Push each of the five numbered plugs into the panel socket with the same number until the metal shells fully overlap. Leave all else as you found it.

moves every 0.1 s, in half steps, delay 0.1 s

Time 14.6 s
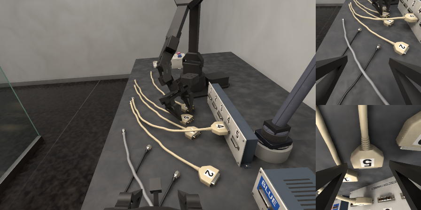C532 R522602386538588472565496576066 L498580296502563578600506493066

R505514494
hold
hold
R501500496
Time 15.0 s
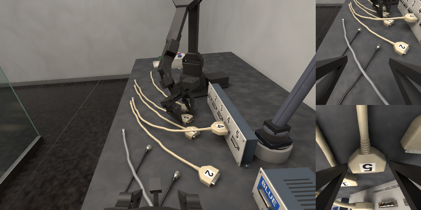C532 R522604385537588472566496575066 L498580296502563578600506493066

R501500496499498502476
hold
R500498497
hold
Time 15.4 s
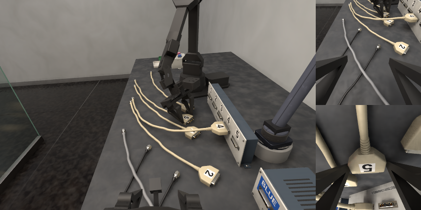C532 R522604385537588472565496576053 L498580296502563578600506493066

hold
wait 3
R496468492496494502500
R494436485495488503500
R495398473495478503500
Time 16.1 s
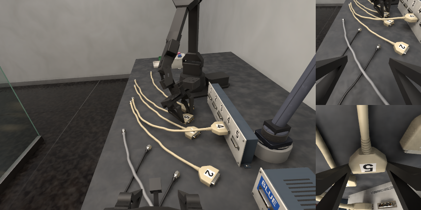C532 R523602385539588473563496577052 L498580296502563578600506493066

R501380457495468506500
R514400434496460505500
R525430407499458504500
R534460386499458502500
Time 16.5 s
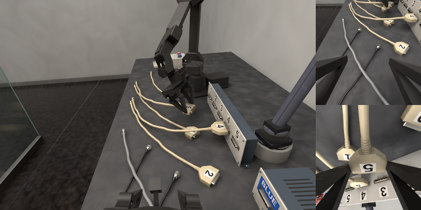C532 R524587377542589480548497588052 L498580296502563578600506493066

R540478376500460500500
R542488370499460502500
R543492365499462502500
R543496365496460502500
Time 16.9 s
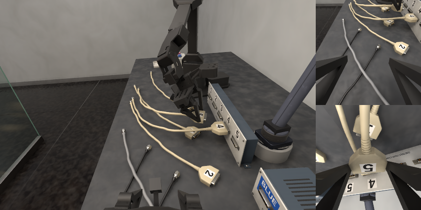C532 R530586360544589490530495595052 L498580296502563578600506493066

R545500372496460502500
R540514401494462501500
R535528433494466501500
R529534467497474500500
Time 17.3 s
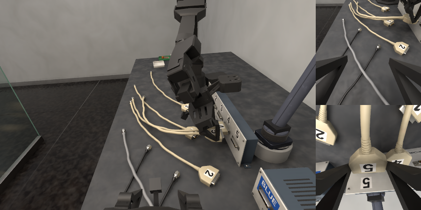C532 R537590341545589501507496600052 L498580296502563578600506493066

R524530489500482500500 L493476502
R518514496
hold
hold
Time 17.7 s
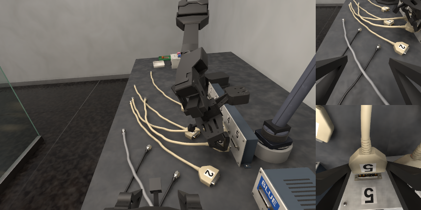C532 R541595341545589505500494600052 L498580296502563578600506493066

hold
R507472485490500500500
R513458477486500499500
R517456478
R520460485
R520462488488498498500
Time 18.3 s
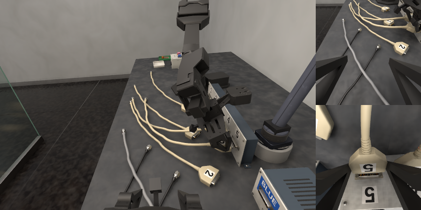C532 R542594340546589505501494600052 L498580296502563578600506493066

R519464489
hold
R513468493
hold
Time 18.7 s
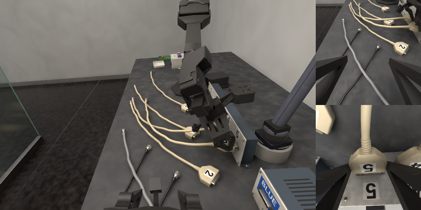C532 R543594340546589504501496600052 L498580296502563578600506493066

hold
R513478493494496501500
R513486493497496500500
R514482496494494501500
R515476497
R518474496493494499500
hold
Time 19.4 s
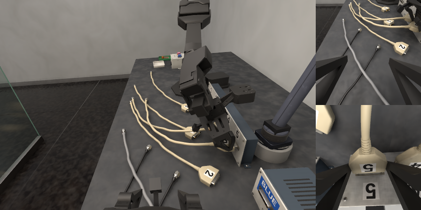C532 R543594340546589504500496600052 L498580296502563578600506493066

hold
R517486498496496499500
R516494502500496500500
R516490500497496500500
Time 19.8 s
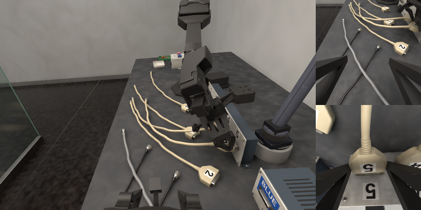C532 R543594340545589504500495600052 L498580296502563578600506493066

R518480496493496499500
R519478495
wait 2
R538478494494494498500
R559476493494488498500
R589472491491470495500
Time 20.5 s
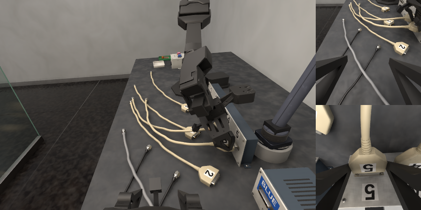C532 R543594340545589504500495600052 L498580296502563578600506493066

R618470489489458491500
R624470491490484490500
R626468495493514489500
R626468492493496489500
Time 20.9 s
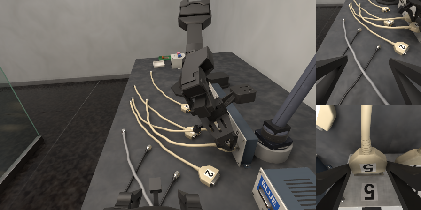C532 R543594340545589504499496600052 L498580296502563578600506493066

R624466488492464488500
R624466488492476488500
R624466491493504489500
R624466491492490488500
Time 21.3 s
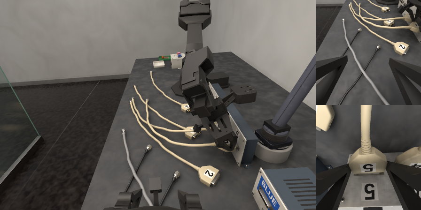C532 R544594340545589505500495600052 L498580296502563578600506493066

R624466488489462489500
R626466490490476487500
R626466492493504489500
R626466492493490489500
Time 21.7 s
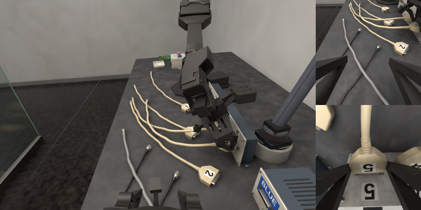C532 R544594340545589504499495600052 L498580296502563578600506493066

R626466490490464487500
R626466490490476487500
R626466492492502488500
R626466492493490489500
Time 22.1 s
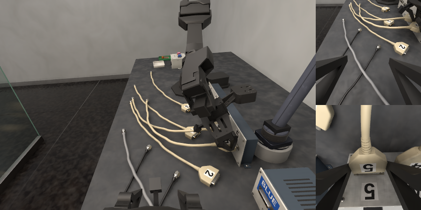C532 R544594340545589504500495600052 L498580296502563578600506493066

R626464490490462487500
R624464491492476488500
R625464494493504489500
R625464494493492489500
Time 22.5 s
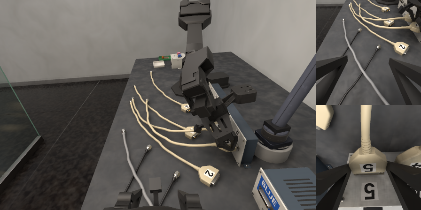C532 R544594340546589504500495600052 L498580296502563578600506493066

R624464488489464489500
R623464490489470489500
R624464491492494488500
R623464493492492488500
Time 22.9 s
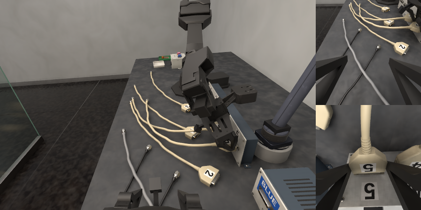C532 R544594340546589505498496600052 L498580296502563578600506493066

R623464493489474489500
R623464493490472487500
R622466494492478488500
R622466497493482489500
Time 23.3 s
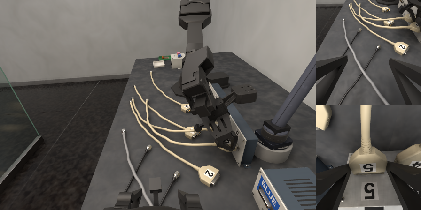C532 R544594340546589504499496600052 L498580296502563578600506493066

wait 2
R560468492492490494500
R509468489493498499510
R496470489493500499500
R484470488
R476472489
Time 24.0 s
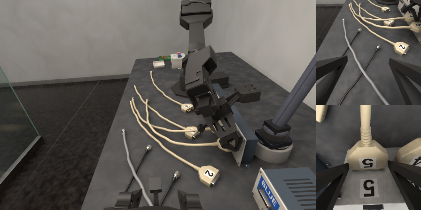C532 R546593340547588505499496600062 L498580296502563578600506493066

hold
hold
hold
R484452495493508502504
R469432506493518502500
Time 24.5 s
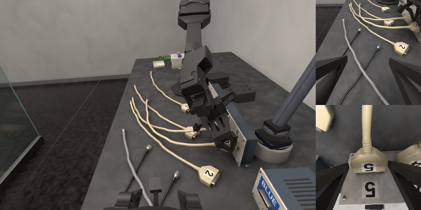C532 R544593340546588504500496600062 L498580296502563578600506493066

R457428538492530504500
R453442575492540504500
R459468603493544502500
R464486620495544503500
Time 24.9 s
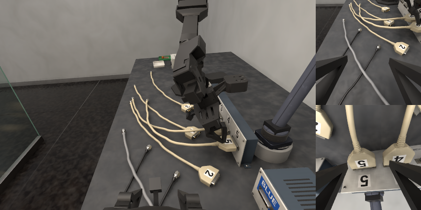C532 R538587348545589496516496599066 L498580296502563578600506493066

R466494626496544505500
R466498626496544505500
R468500628496544505500
R469502626498544503500
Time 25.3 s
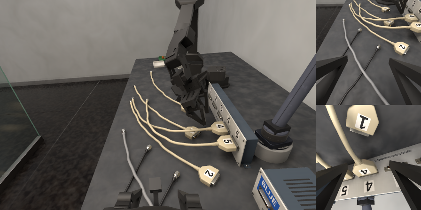C532 R532588369541590486539496592066 L498580296502563578600506493066

R471506627499542504500
R469508629499542504500
R468510630501542506500
R468512628501540506500
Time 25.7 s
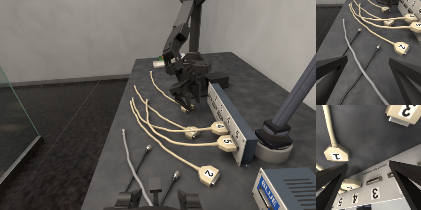C532 R527590390535591478560496580066 L498580296502563578600506493066

R474514604501538506500
R480516574499534504500
R492512539498526503500
R498508516498520503500
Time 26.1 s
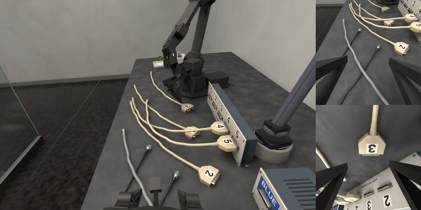C532 R523593406528592473575497566066 L498580296502563578600506493066

R502502501
hold
hold
hold
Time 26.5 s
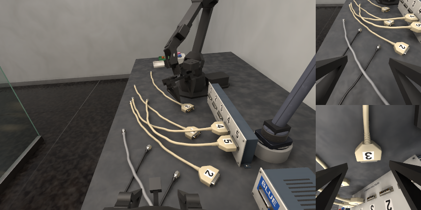C532 R523594407526592471579497561066 L498580296502563578600506493066

R505510494
R507524491497498500500
R511538489
R510542487
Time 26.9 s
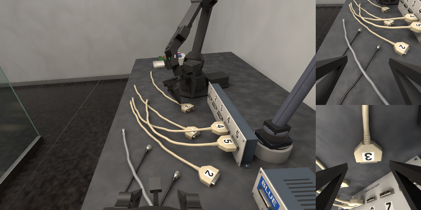C532 R524597407526592470579498562066 L498580296502563578600507493066

R510538487
R509532489
R506524492
R504516495
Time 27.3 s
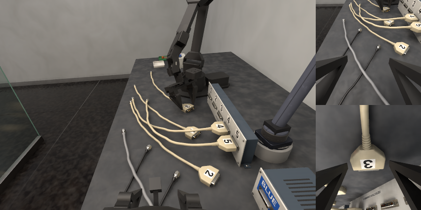C532 R525603405526592470579498562066 L498580296502563578600507493066

hold
R501504498
R501502498
R501502498500500500476
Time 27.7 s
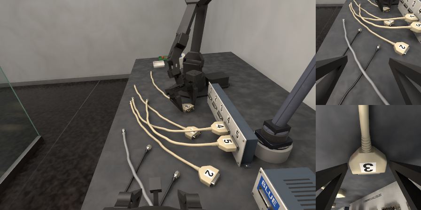C532 R525604405526592470579498562066 L498580296502563578600507493066

hold
hold
hold
hold
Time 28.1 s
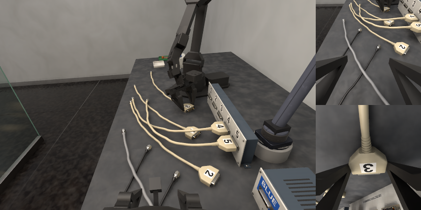C532 R525604405526592471579498562052 L498580296502563578600507493066

hold
R492484484498498503500
R488472467
R483472441496496502500
R485478419
R487490410496494502500
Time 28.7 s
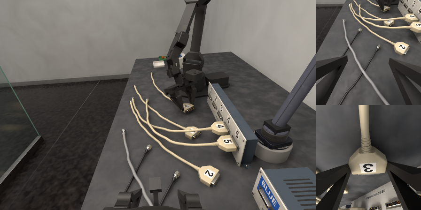C532 R524601400526592471578498562052 L498580296502563578600507493066

R488496406496496502500
R489504417496494502500
R491508434
R494512459496496502500
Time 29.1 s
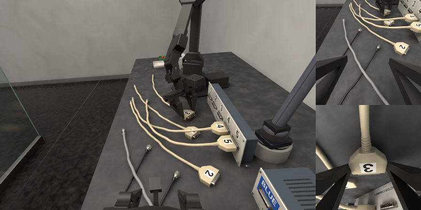C532 R523602388527592472576498565052 L498580296502563578600507493066

R496510479497498500500
R497506488
R496500489497500500510
hold
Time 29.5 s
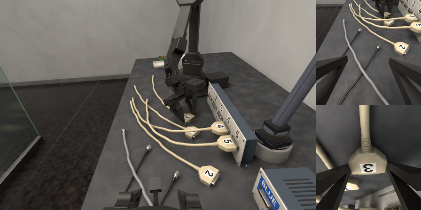C532 R523604385528592471575498566053 L498580296501563578600507493066

hold
hold
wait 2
R485468490498500506500
R476438486500498510500
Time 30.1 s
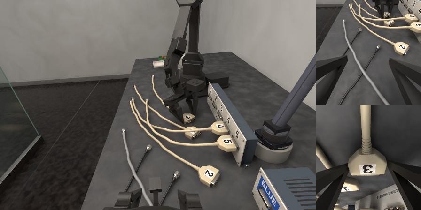C532 R523604385528592472575497566061 L498580296501563578600507493066

R466406466506496515500
R463396443511490519500
R469422432514486521500
R475458435513484523500
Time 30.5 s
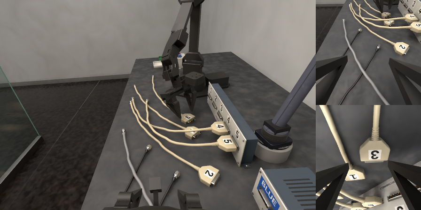C532 R519593381523595478575498567062 L498580296501563578600507493066

R485500458510486516500
R493522479
R496520492502496504500
hold
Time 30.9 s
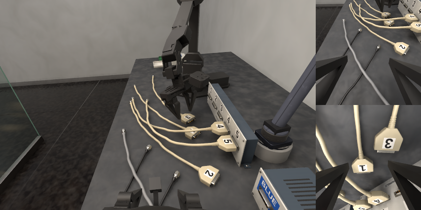C532 R517592375517598486570498571062 L498580296501563578600507493066

hold
R500500497
hold
hold
R505516494
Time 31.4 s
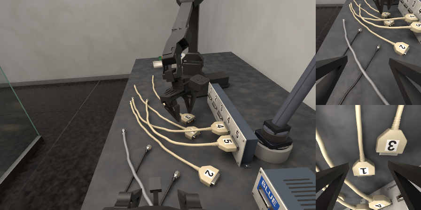C532 R517594375516598486570499571062 L498580296501563578600507493066

R509534489497498500500
R512548482
R514548470496498502500
R515534456
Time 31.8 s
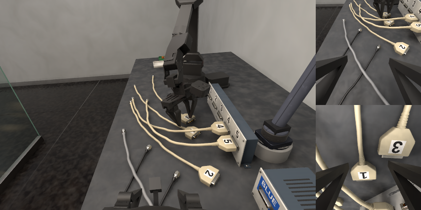C532 R518599373516598486569499572062 L498580296501563578600507493066

R519516441496500502500
R521500435
R521494438493500502500
R520492452
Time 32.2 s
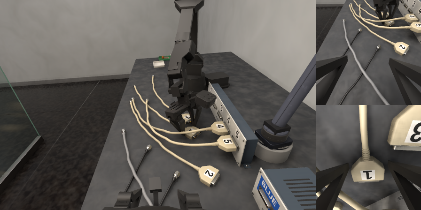C532 R521604366515598486571499571062 L498580296501563578600507493066

R521492463
hold
hold
R516490480
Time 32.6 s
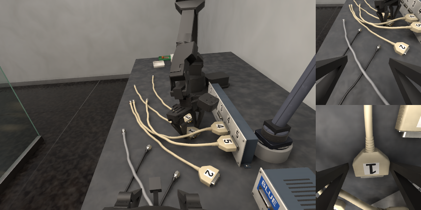C532 R522604364515598485572500569062 L498580296501563578600507493066

R515490481494492501480
hold
hold
hold
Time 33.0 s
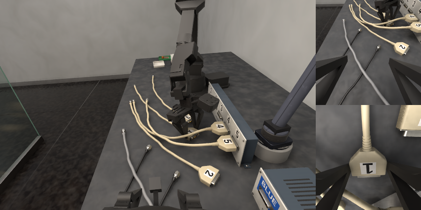C532 R522604363515598485572500569052 L498580296501563578600507493066

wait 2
R505476509494490501500
R497464539494486501500
R499452576497476500500
R503450597497468500500
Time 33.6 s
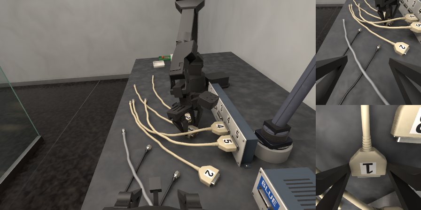C532 R522602369516598486566500575052 L498580296501563578600507493066

R511458603500462500500
R519466599500458500500
R528474591500454500500
R530478585500454500500
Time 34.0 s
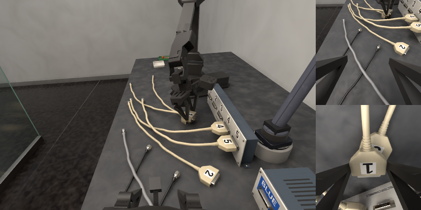C532 R524598383519598491549499587052 L498580296501563578600507493066

R532480582500454500500
R531482580500454500500
R534482580500454500500
R536484577500454500500
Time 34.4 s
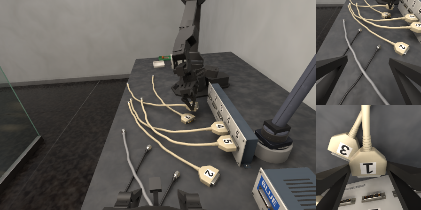C532 R529595398521598498521498598052 L498580296501563578600507493066

R539488564500460500500
R540492549500466500500
R538494530500476500500
R533494516500484500500
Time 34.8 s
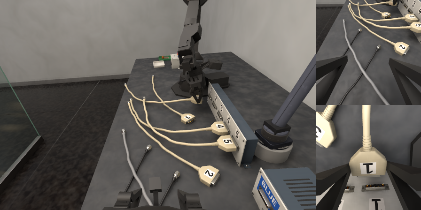C532 R535594407521598503501497600052 L498580296501563578600507493066

R523494506
hold
hold
R501494498497498500500
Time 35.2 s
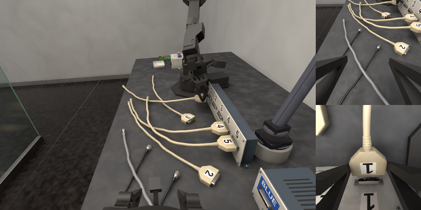C532 R538594408521598504498496600052 L498580296501563578600507493066

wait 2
R506490492
R510486487494498501500
R513488490
R512492492494498501500
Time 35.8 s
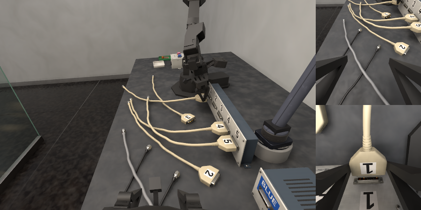C532 R539594408521598504497496600052 L498580296501563578600507493066

R511494493
hold
R507494495
hold
